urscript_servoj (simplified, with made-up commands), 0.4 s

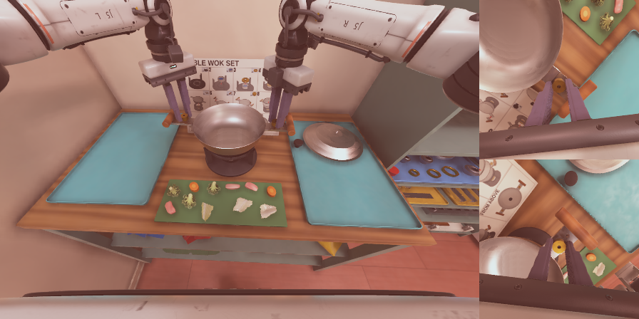R joints 103 18 -96 64 -78 94 -75, 565 -115 186, 0 0 -100, -85 -52 0, 25. L joints 108 19 -110 55 -69 90 77, 597 185 186, -1 2 -100, -70 72 2, 25. Torso joints 380. Base. Head 0 50. Camera 147 0 494, 64 0 -77, 0 -100 0
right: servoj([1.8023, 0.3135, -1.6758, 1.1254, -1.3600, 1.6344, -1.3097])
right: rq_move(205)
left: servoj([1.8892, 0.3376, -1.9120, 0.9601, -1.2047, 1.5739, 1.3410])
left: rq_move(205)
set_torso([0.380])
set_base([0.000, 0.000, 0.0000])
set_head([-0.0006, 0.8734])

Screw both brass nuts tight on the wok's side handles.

right: servoj([1.8389, 0.3126, -1.7414, 1.1324, -1.3064, 1.6018, -0.3645])
right: rq_move(254)
left: servoj([1.8692, 0.3488, -1.8636, 0.9758, -1.2478, 1.5925, 0.4009])
left: rq_move(254)
